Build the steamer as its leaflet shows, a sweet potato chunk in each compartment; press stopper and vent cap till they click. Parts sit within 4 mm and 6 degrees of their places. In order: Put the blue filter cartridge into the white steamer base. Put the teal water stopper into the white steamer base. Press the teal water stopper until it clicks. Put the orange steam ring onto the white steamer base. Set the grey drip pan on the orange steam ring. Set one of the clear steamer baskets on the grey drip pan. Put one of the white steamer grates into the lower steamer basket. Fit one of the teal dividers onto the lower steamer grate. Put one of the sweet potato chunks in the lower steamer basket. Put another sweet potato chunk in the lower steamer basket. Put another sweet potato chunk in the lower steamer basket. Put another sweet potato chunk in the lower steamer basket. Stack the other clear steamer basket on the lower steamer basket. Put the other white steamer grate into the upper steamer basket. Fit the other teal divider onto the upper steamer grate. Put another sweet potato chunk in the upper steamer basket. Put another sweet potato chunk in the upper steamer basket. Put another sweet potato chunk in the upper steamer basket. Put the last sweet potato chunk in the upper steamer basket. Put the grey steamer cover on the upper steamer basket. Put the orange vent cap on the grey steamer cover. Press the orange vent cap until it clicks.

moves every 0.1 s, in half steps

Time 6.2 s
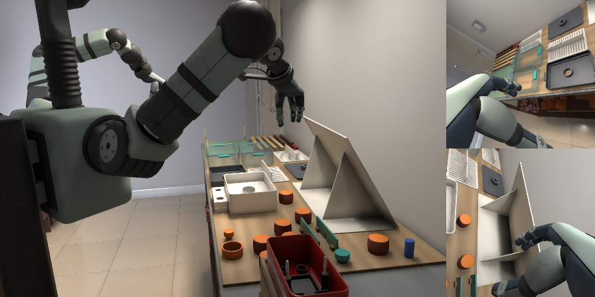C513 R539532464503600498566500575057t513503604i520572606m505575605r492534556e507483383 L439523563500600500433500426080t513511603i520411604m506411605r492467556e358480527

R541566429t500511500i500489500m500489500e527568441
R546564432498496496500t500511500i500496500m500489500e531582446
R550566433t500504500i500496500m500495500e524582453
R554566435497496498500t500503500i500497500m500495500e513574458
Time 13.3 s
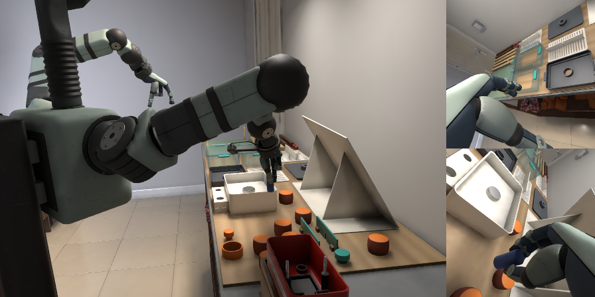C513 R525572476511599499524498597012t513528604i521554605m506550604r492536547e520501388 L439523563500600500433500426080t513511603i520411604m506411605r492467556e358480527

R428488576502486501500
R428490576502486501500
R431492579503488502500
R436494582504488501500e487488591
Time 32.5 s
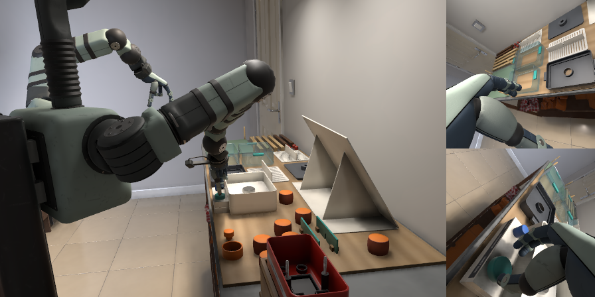C513 R489591512507600499499501600039t513513604i520566605m505564605r491534550e515503436 L439523563500600500433500426080t513511603i520411604m506411605r492467556e358480527

R505502523501500516500m500501500r500499505
R501500513501500508500t499500500
hold
hold
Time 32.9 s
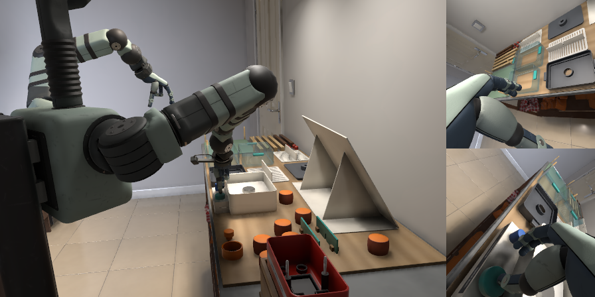C513 R490591515500600499499501600039t513513604i520565605m505565605r491533555e515506436 L439523563500600499433500426080t513511603i520411604m506411605r492467556e358480527

hold
hold
R501504498
R501508498
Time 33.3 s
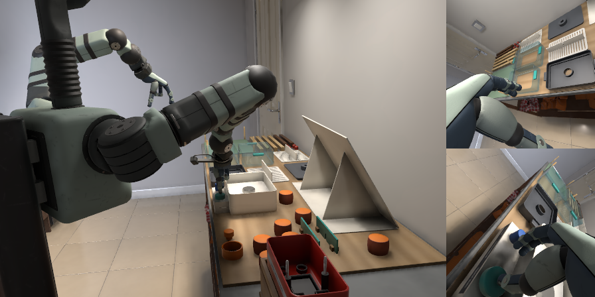C513 R490592515500600499499501600039t512513604i520565605m505565605r491533555e515506436 L439523563500600500433500426080t513511603i520411604m506411605r492467556e358480527

R500510497
R501514496t500501500
R501520496
R501524496t501502500
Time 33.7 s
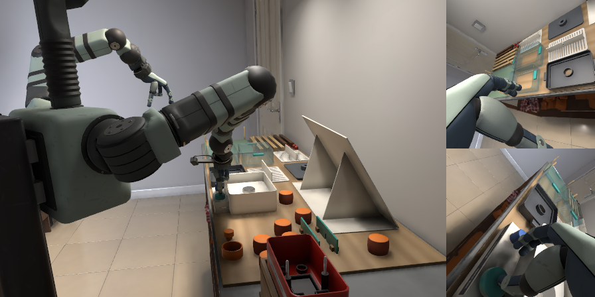C513 R489592516500600499499501600041t512512604i520565605m505565605r491533555e515506437 L439523562500600500433500426080t513511603i520411604m506411605r492467556e358480527

R502528494
R500532493
R503500500t501504501
R503500500
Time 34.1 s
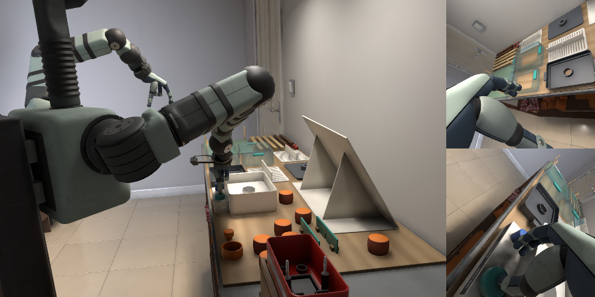C513 R490592516500600497499503600039t512513604i520565605m505565605r491533555e515506438 L439523563500600500433500426080t513511603i520411604m506411605r492467556e359480527

hold
Rt500501500
hold
hold
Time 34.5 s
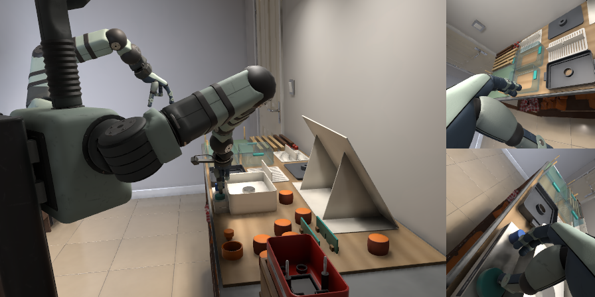C513 R490592516500600499499501600038t512514605i520565605m505565605r491533555e515506437 L439523563500600500433500426080t513511603i520411604m506411605r492467556e358480527

R498488496
R500478497
R500480497
Rt500499500
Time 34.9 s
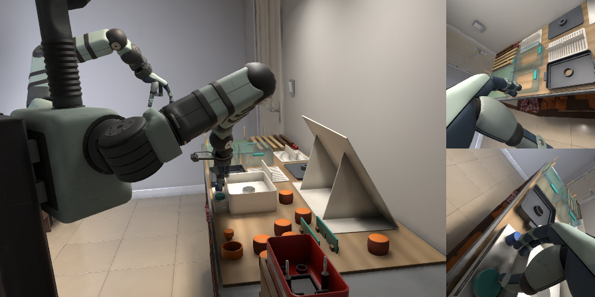C513 R490589516500600499499501600038t512514605i520565605m505565605r491533555e515504436 L439523563500600499433500426080t513511603i520411604m506411605r492467556e358480527

hold
hold
R500474500
R500448500
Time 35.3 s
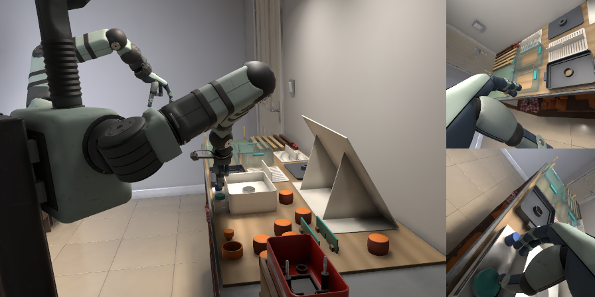C513 R490587516500600499499501600039t512514605i520565605m505565605r491533555e514503436 L439523563500600499433500426080t513511603i520411604m506411605r492467556e358480527

R500442497
R500450497
R500470497
hold
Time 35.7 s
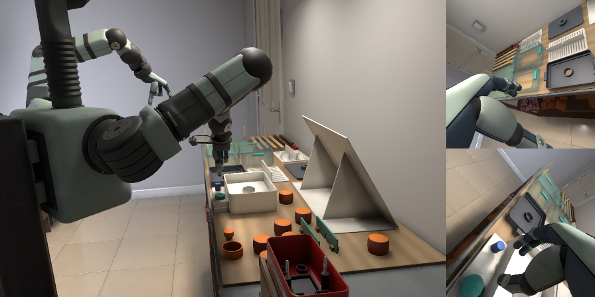C513 R490577516500600499499501600039t512514605i520565605m505565605r491533555e513497433 L439523563500600500433500426080t513511603i520411604m506411605r492467556e358480527

hold
hold
hold
R498500496
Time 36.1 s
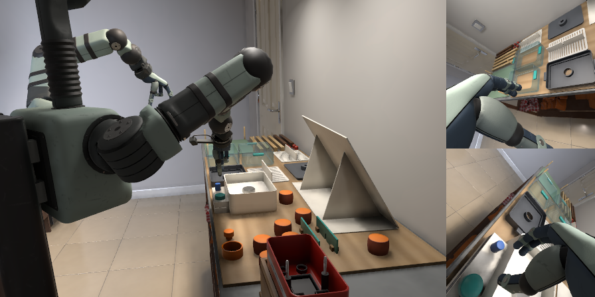C513 R490577516500600499499501600039t512514605i520565605m505565605r491533555e513497433 L439523563500600499433500426080t513511603i520411604m506411605r492467556e358480527

hold
hold
hold
B500501499
B501505496
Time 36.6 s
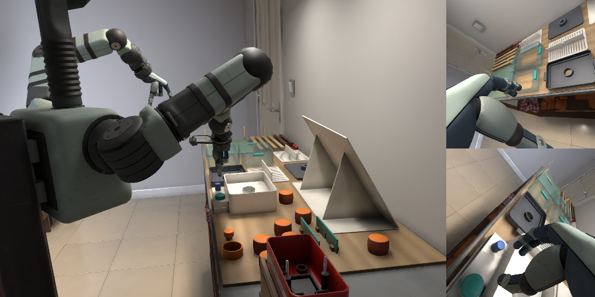C513 R490577516500600499500501600039t512514605i520565605m505565605r491533555e513497433 L439523563500600500433500426080t513511603i520411604m506411605r492467556e358480527

B503511491
B505517486
R495500504 B507522482
B509528478
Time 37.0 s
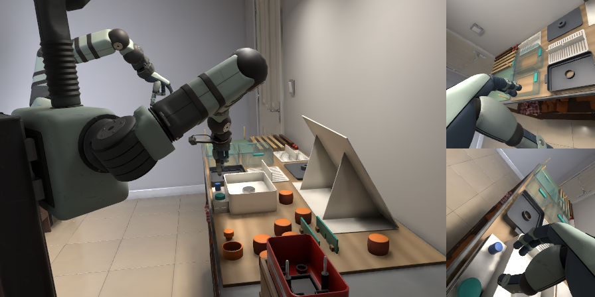C513 R490577518500600499504501600039t512514605i520565605m505565605r491533555e509497435 L441523567500600500430500429080t513511603i520411604m506411605r492467556e359480535

B510533474
B511537470
B513541467
B514546463
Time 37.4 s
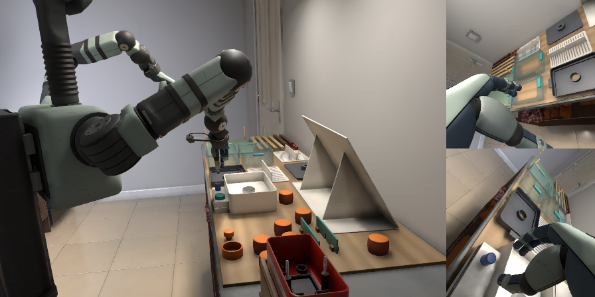C513 R489577525500600499513501599039t512514605i520565605m505565605r491533555e501497440 L445523578500600500423500436080t513511603i520411604m506411605r492467556e361480554

B515549460
B517553457
B519556455
B519558453
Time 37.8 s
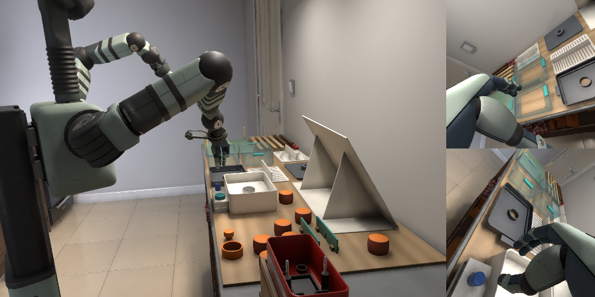C513 R490577535500600499526501597039t512514605i520565605m505565605r491533555e491497449 L453523593500600500416500446080t513511603i520411604m506411605r492467556e366480580

B520560451
B520562449
B521563448
B521563449
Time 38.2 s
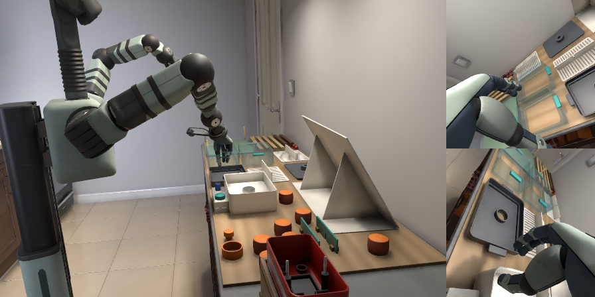C513 R492577545500600499540501591039t512514605i520565605m505565605r491533555e480497460 L465523609500600499408500460080t513511603i520411604m506411605r492467556e377480609

B521564448
B521563449
B520562449
B519560451
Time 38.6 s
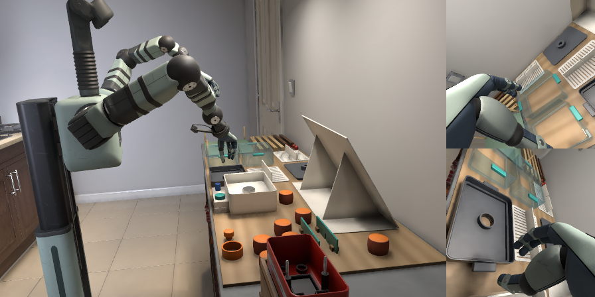C513 R497577556499600499554501584039t512514605i520565605m505565605r491533555e471497474 L480524623500600499403500475080t513511603i520411604m506411605r492467556e393480637

B519559452
B519557454
B517553457
B516550460
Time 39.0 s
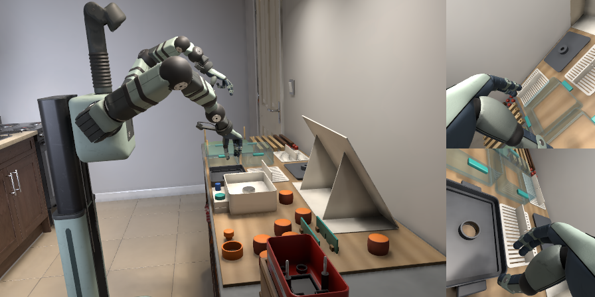C513 R502577565499600499566501575039t512514605i520565605m505565605r491533555e464497487 L495523634500600499401500489080t513511603i520411604m506411605r492467556e411480660

B515547462
B513542466
B511537470
B510533473
